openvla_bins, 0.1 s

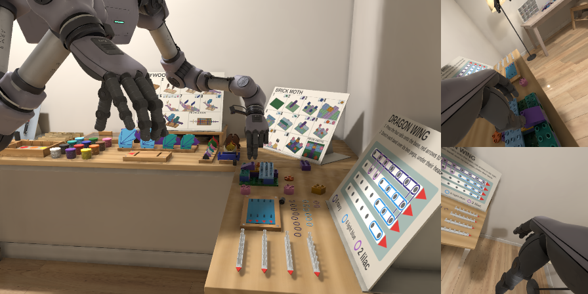R -143 -31 559, 1 97 24, 88 11 -46, 96, tips 15 -12 123, 26 105 124, 5 106 125, -16 106 122, -40 102 103. L 105 24 1230, 0 99 12, 2 -12 99, 41, tips 15 -18 125, 23 -75 126, 5 -74 126, -11 -40 66, -27 -38 59. Base. Camera 414, -1 -97 -25

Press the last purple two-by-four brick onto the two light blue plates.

128 128 128 128 128 128 255 128 128 128 128 128 128 128 128 128 128 128 128 128 128 128 136 126 132 129 113 126 111 128 128 128 128 128 128 128 128 128 128 128 128 128 128 128 128 128 128
